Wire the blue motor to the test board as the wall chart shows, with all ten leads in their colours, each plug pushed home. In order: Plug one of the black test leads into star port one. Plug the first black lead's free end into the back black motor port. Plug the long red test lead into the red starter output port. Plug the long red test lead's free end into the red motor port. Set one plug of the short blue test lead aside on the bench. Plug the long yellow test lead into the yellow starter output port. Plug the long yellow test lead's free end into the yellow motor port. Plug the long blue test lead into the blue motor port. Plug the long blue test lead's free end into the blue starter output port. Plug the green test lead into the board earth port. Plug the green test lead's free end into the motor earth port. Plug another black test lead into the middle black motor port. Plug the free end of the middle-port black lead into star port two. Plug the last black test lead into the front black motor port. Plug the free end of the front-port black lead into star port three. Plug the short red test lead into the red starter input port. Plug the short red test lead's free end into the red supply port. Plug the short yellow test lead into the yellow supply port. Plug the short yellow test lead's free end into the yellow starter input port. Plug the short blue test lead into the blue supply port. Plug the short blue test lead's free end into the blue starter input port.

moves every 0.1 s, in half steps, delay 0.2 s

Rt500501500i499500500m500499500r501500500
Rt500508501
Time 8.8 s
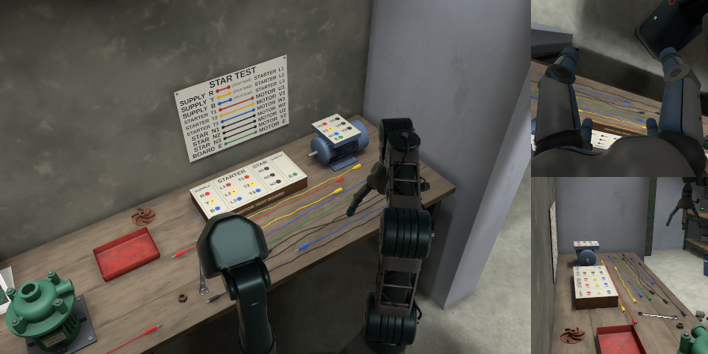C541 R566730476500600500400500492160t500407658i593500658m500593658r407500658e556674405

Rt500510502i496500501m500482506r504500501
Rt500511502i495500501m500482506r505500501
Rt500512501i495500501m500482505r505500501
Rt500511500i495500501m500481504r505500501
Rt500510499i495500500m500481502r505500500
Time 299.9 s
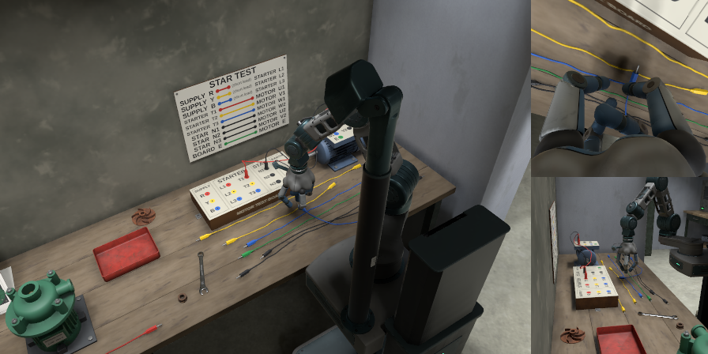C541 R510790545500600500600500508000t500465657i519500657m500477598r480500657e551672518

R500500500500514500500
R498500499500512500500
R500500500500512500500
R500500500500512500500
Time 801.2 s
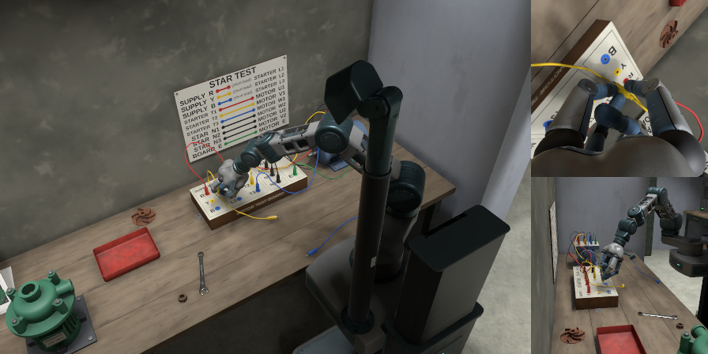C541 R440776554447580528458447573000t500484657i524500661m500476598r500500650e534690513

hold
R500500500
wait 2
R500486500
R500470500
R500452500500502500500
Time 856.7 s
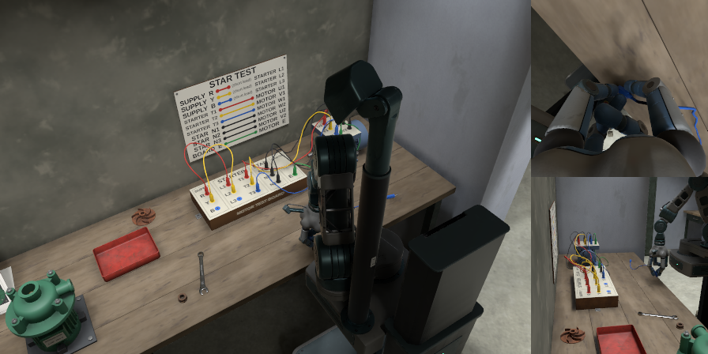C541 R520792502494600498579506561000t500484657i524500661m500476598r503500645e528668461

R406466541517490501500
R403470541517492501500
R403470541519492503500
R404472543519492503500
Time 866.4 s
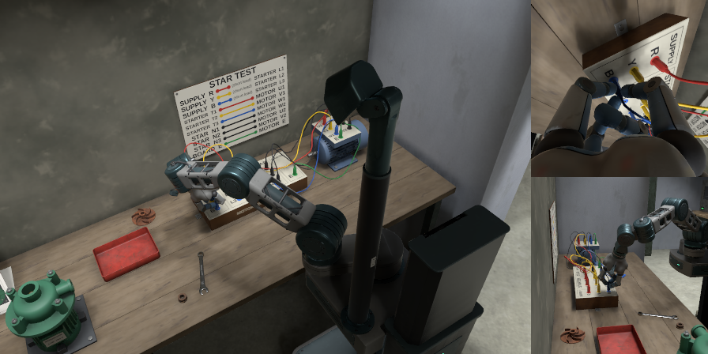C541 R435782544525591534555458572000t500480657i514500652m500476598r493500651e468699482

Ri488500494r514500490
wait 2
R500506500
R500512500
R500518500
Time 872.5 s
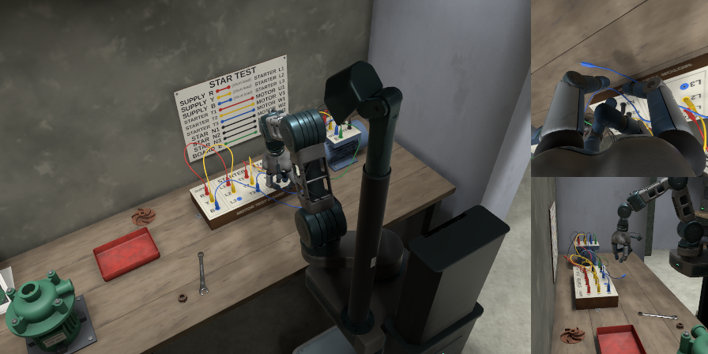C541 R497772552507599510423499563000t500465657i520500657m500476598r480500657e511669488

R569530524492462504500
R561540520493462502500
R550554515493464502500e516520550
R539562512493466502500
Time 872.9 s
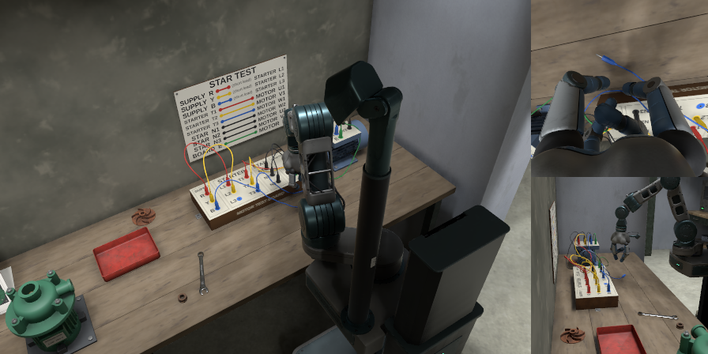C541 R512777557503600505408501540000t500465657i520500657m500476598r480500657e518669496

R526554509496472502500
R518538507497482503500
R507518501499492502500
R503504500500498500500
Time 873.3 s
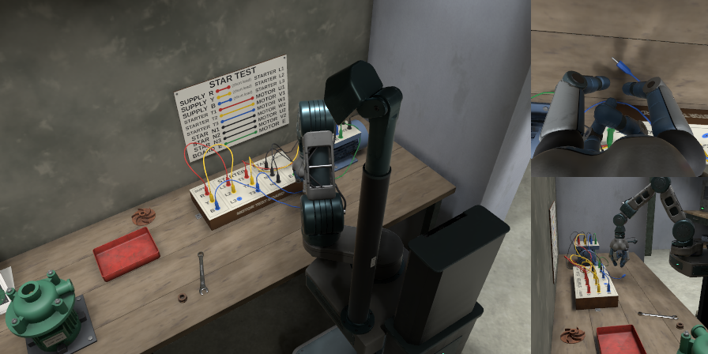C541 R520789560500600500402500518000t500465657i520500657m500476598r480500657e521673507

hold
hold
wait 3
R500514487501498496500
R499528473499496492500
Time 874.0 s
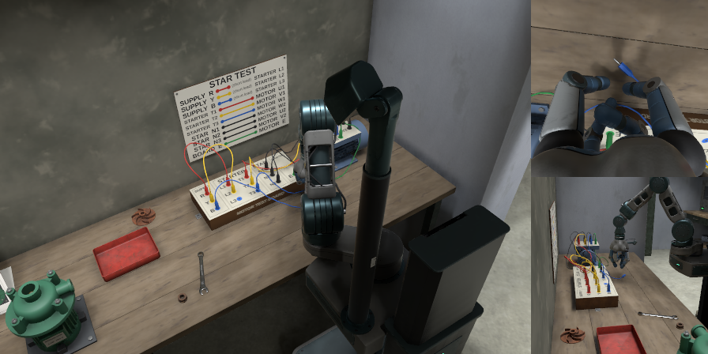C541 R520790560500600500401500515000t500465657i520500657m500476598r480500657e522674509

R498542465498496490500
R500548466498496490500
R500542479
R499530492500498497500
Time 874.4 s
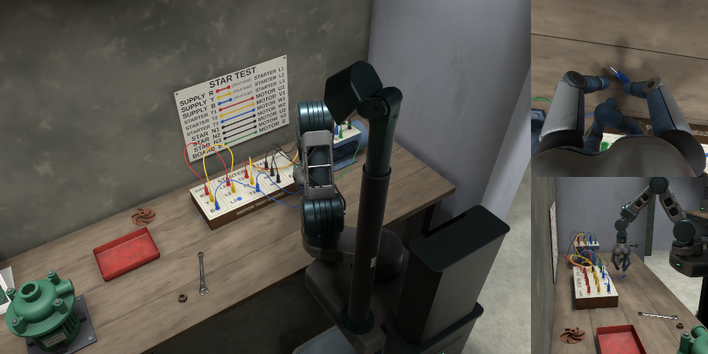C541 R520796555504600500401504513000t500465657i520500657m500476598r480500657e520675509

R498520499
R499514502
R500510500
R500510500
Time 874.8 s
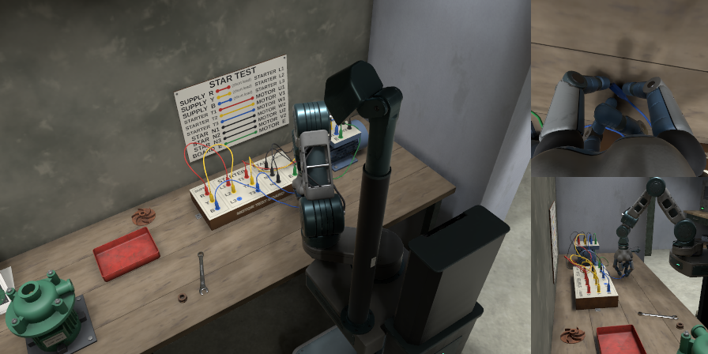C541 R520803552507600499401507512000t500465657i520500657m500476598r480500657e518678513

hold
Rt500499502
Rt500498502
Rt500498503
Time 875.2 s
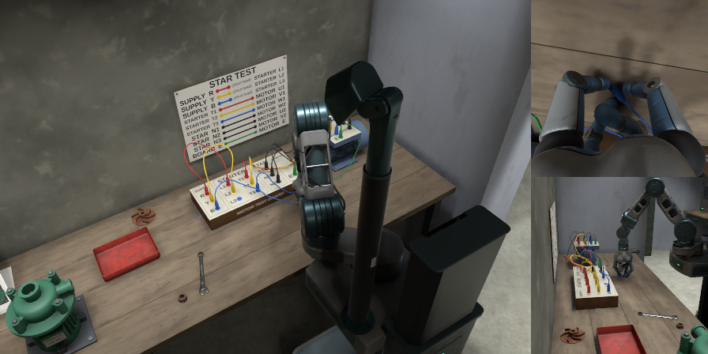C541 R520804552508600499401508512000t500466657i520500657m500476598r480500657e518679513

Rt500497502
hold
R500510500t500491501i496500500r507500500
Rt500488501r513500495
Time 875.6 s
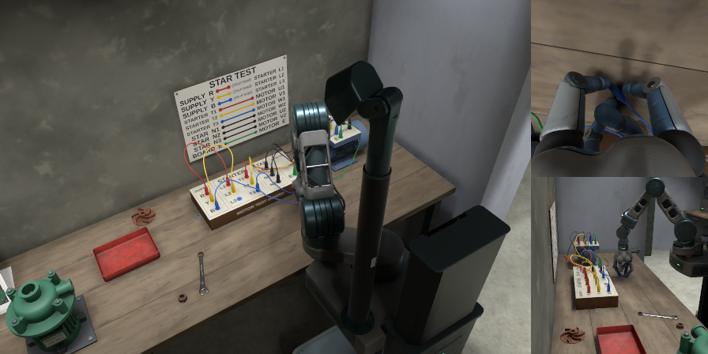C541 R520804552509600499401509512000t500466658i520500657m500476598r480500657e517679513

Rt500486500r514500494
Rt500493499i498500500r516500491
Rt500504499i497500501r515500491
Rt500509499i494500500r515500490
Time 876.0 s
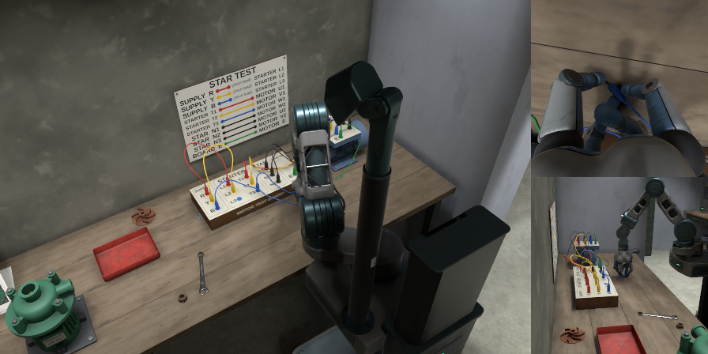C541 R520804552508600499401508512003t500454659i517500657m500476598r488500656e517679514

Rt500508500i493500500r515500490
Ri492500499r515500490
Rt500502500i490500497r514500491
Ri488500495
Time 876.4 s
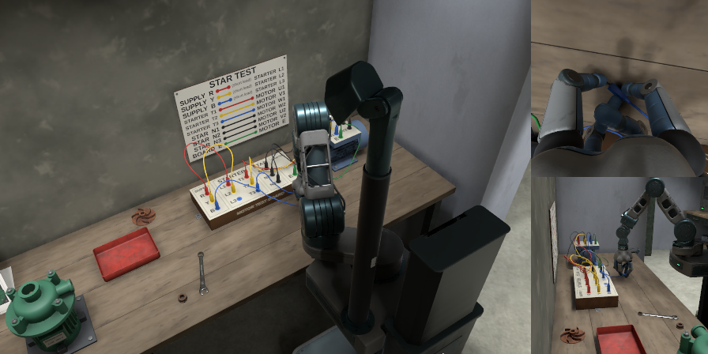C541 R520804553507600499401507512000t500459658i518500659m500476598r492500653e518679513

Ri488500494
Ri489500494
hold
Ri488500494
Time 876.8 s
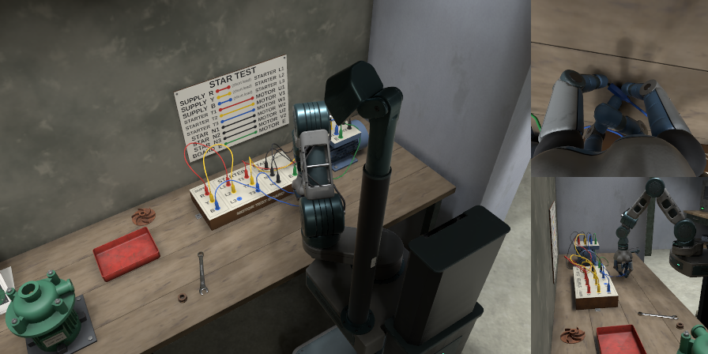C541 R520804553507600499401507512000t500461658i518500659m500476598r493500652e518679513

R501506498t500501500i487500493
R501490498i485500492
R501472498501500498500t500502500i484500492
R500458500i484500492
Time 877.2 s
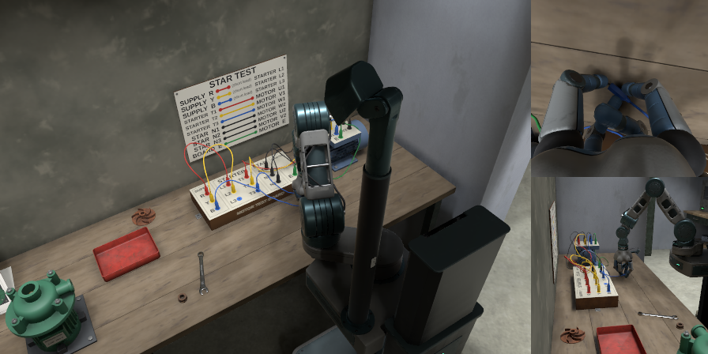C541 R520804553507600499401507512000t500461658i518500658m500476598r493500652e518679514

R497458500
R499474502t500500501
hold
hold
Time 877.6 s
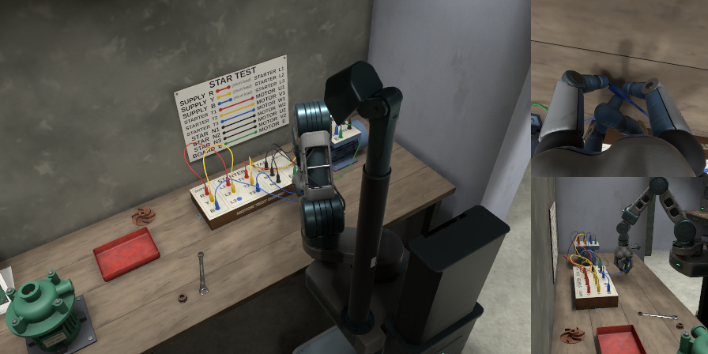C541 R520796553508600500401508512000t500463658i519500659m500476598r494500651e518675508

hold
hold
Rt500509498i495500498r508500497
Rt500512502i492500497r514500490
Ri488500495
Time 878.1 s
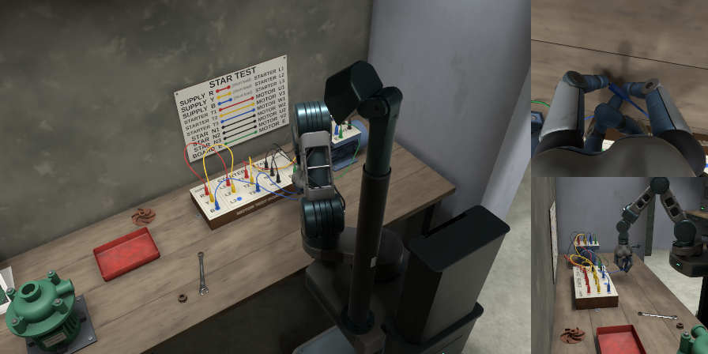C541 R520795553508600499401508512000t500462659i519500659m500476598r494500651e518674508

Rt500504502i485500493
Rt500500501r509501493
Rr509501494
Rr508501494
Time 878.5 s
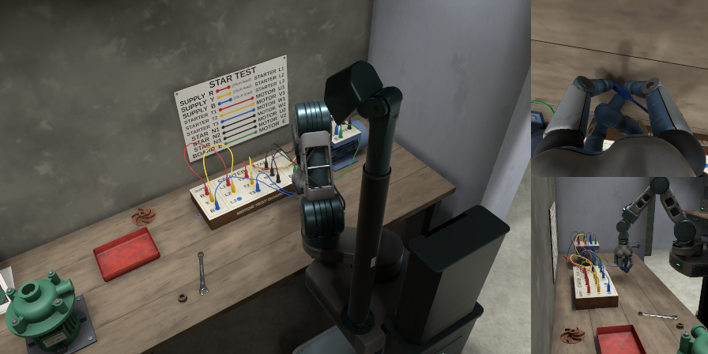C541 R520795553508600499401508512000t500473661i522500660m500476598r499500648e518674508

hold
hold
hold
hold
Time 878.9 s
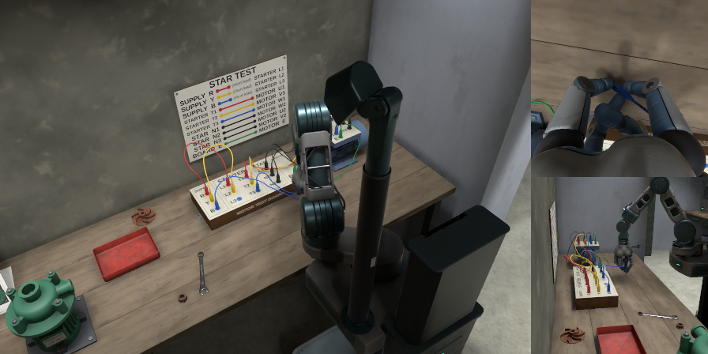C541 R520795553508600499401508512000t500471662i522500660m500476598r499500648e518674508

hold
Rt500502500
Rt500505500
Rt500505500
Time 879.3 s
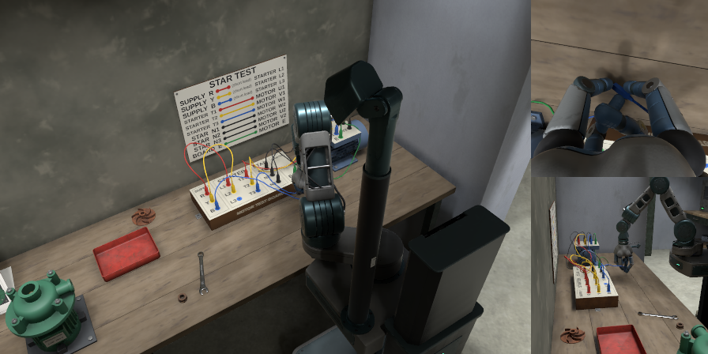C541 R520795553508600499401508512000t500471662i522500660m500476598r499500648e518674508

hold
Rr507500495
hold
hold
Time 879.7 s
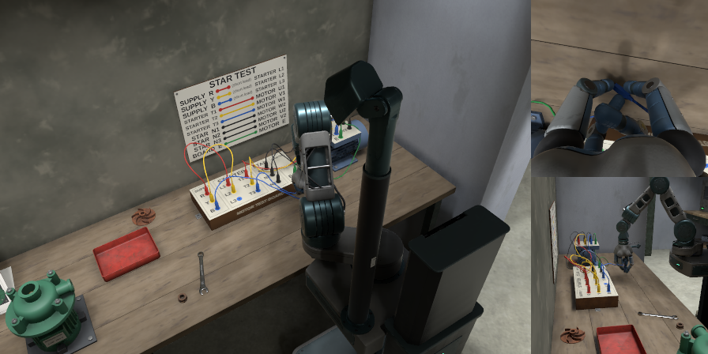C541 R520795553508600499401508512000t500474662i522500660m500476598r499500647e518674508

hold
hold
Rt500509493
hold
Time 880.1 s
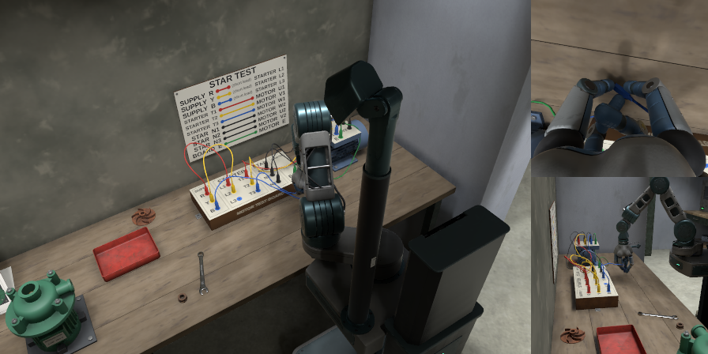C541 R520795553508600499401508512000t500474662i522500660m500476598r500500647e518674508

Rt500510493
Rt500511492
Rt500511494
Rt500508497
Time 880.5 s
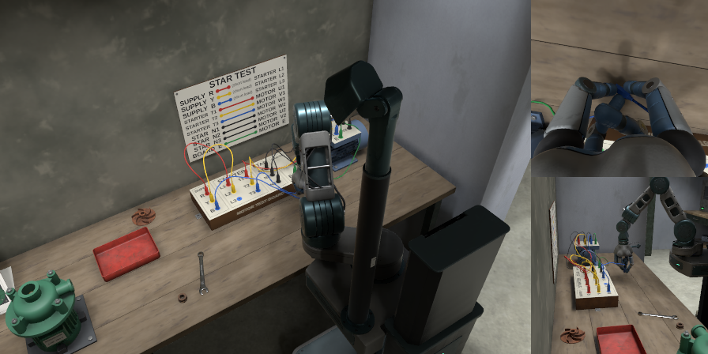C541 R520795553508600499401508512000t500483656i522500660m500476598r500500647e518674508

hold
hold
hold
hold
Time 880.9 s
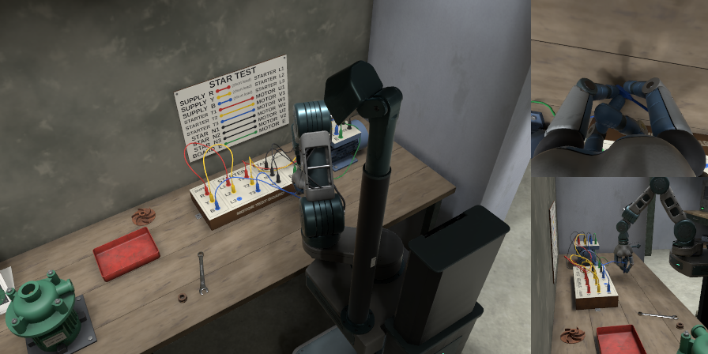C541 R520795553508600499401508512000t500486654i523500660m500476598r500500647e518675508

hold
R501486498503508503500
R498472499506516505500
R490456497509522508500
R478444495511528509500
R465436492512532510500
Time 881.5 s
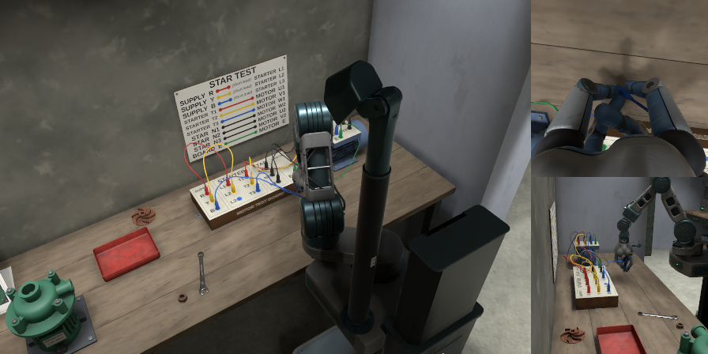C541 R520793553506600501402506518000t500486654i523500660m500476598r500500647e519673505

R454436490511534512500
R447440492510532513500
R441444493510532513500
R437448494510532513500
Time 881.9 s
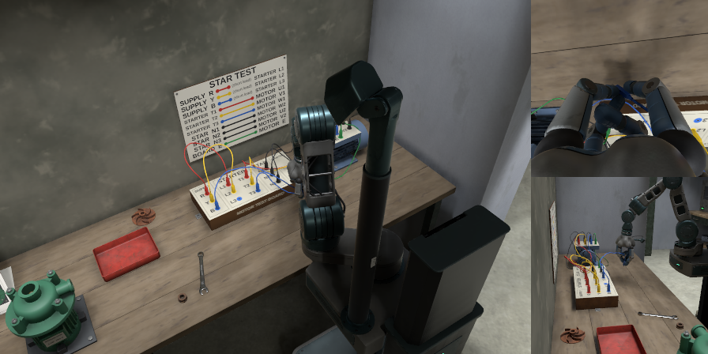C541 R513780551500600510408496540000t500486654i523500660m500476598r500500647e519668491

R433452496510532516500
R430458496509532518500
R429462498507532516500
R426464498507530516500
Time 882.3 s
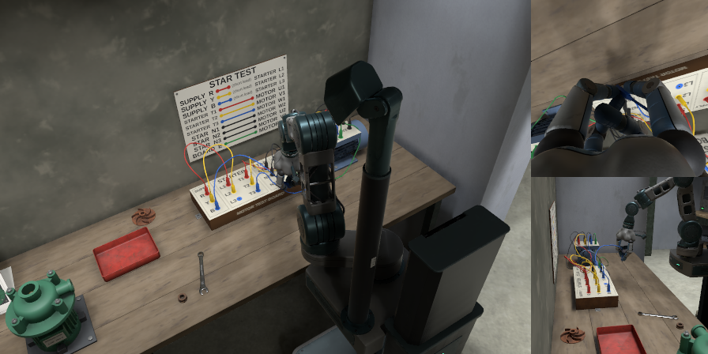C541 R499768550493598518421483559000t500486654i523500660m500476598r500500647e518665480

R425466500507530519500
R426468498507530519500
R430474499506530521500
R435484500506530521500
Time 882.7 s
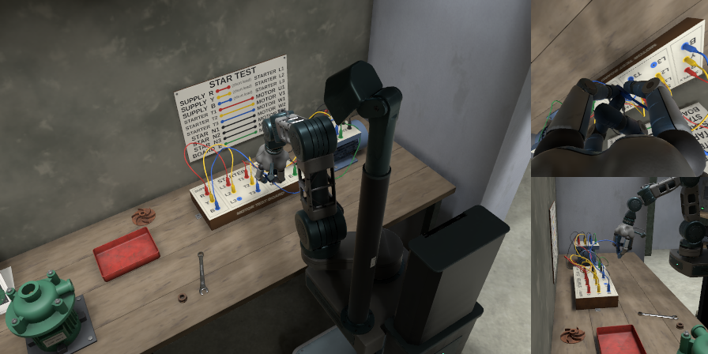C541 R483761550486596526440471574000t500486654i523500660m500476598r500500647e516665474

R445498501506530521500
R456520500503530521500
R467540501502530523500
R482558503504528524500
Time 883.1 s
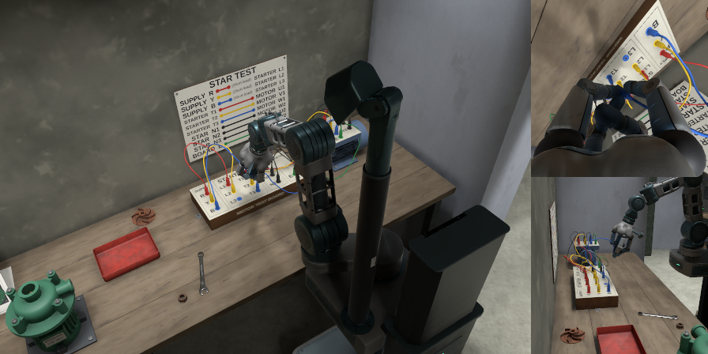C541 R469757550479592534463460584000t500486654i523500660m500476598r500500647e514665471

R492568504505528522500
R499566502504528524500e483518520
R502556501504526524500
R504538498502520520500
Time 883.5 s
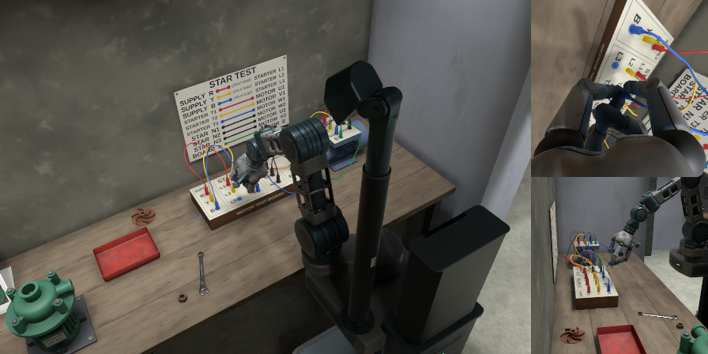C541 R464768551473587541489455589000t500486654i523500660m500476598r500500647e511667475

R503522500500514513500
R503512500
R501504498502502501500
hold
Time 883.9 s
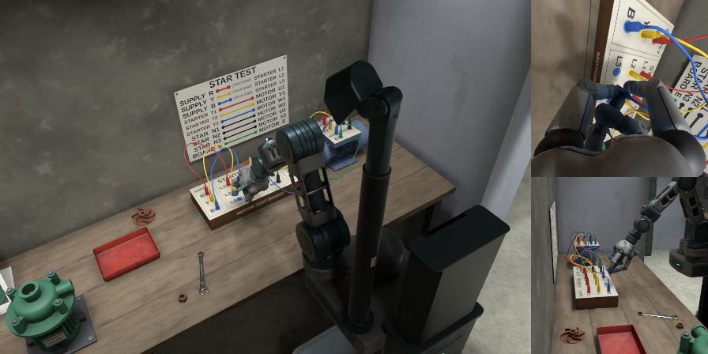C541 R464777551468582546509454588000t500486654i523500660m500476598r500500647e509670478

hold
hold
hold
hold
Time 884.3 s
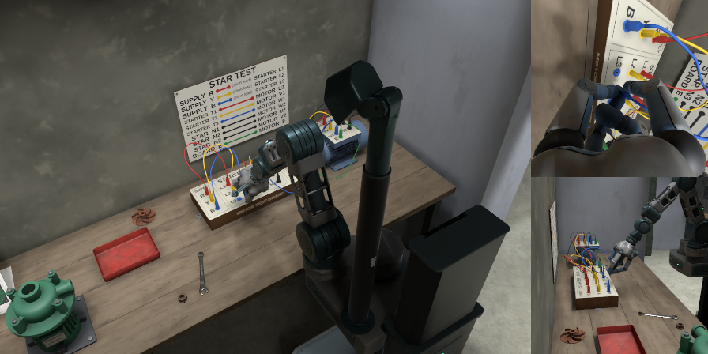C541 R464777551468582547510453588000t500486654i523500660m500476598r500500647e508670478

R492504504497500503500
R482510506496500505500
R473516511494500508500
R470520514495500509500
R481520513496500507500
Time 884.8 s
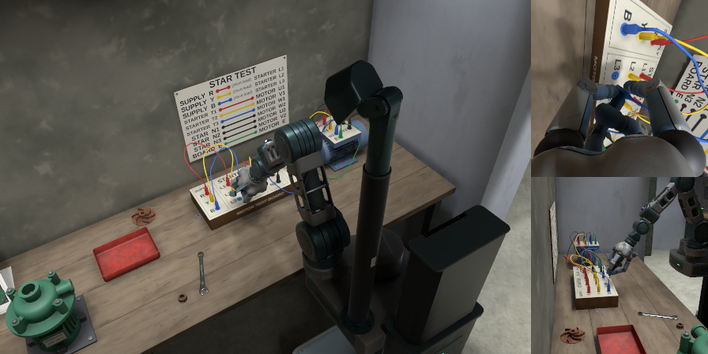C541 R461779552466582546511455589000t500486654i523500660m500476598r500500647e508671480

R494516508
R501510506
R501508506
R501508506
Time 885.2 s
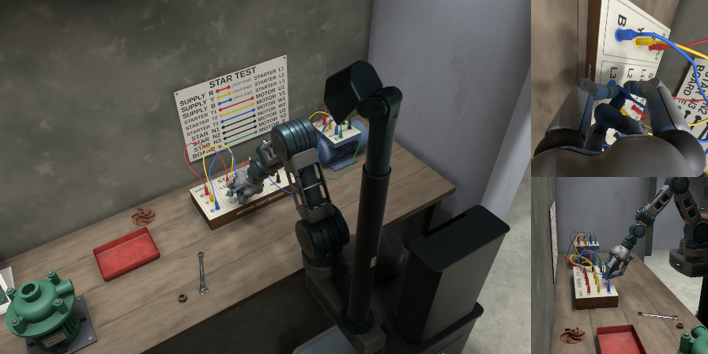C541 R458782554462582544513458590000t500486654i523500660m500476598r500500647e505673486

R501506506
R500506503
R500508500
hold
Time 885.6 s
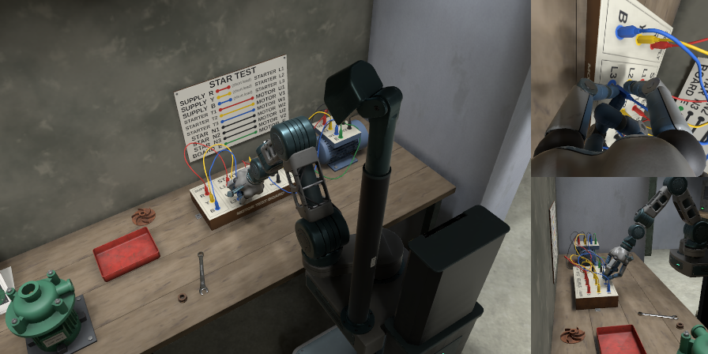C541 R458784555462582544513458590000t500486654i523500660m500476598r500500647e505674488

hold
hold
hold
R500500500500492500500
R502502501500484500500
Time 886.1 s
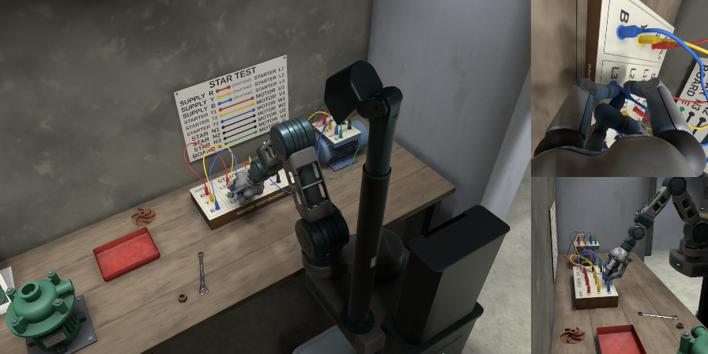C541 R458785555462582544513458590000t500486654i523500660m500476598r500500647e505675489

R502502504500478500500
R502502504500474500500
R502502504500478500500
hold
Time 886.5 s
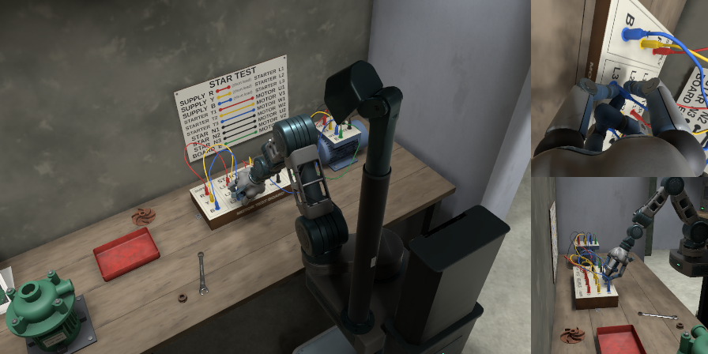C541 R458785555457582539502458591000t500486654i523500660m500476598r500500647e506675491

R500502500500506500500
R498504496500520500500
R498504496500526500500
R498504496498528499500
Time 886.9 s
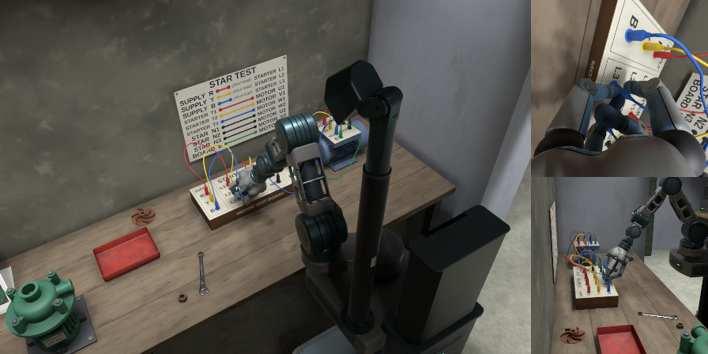C541 R458785556456581538499458591000t500486654i523500660m500476598r500500647e507675494

R498504496498530499500
R498504496500530500500
R498504496501524498500
R498504499501516498500
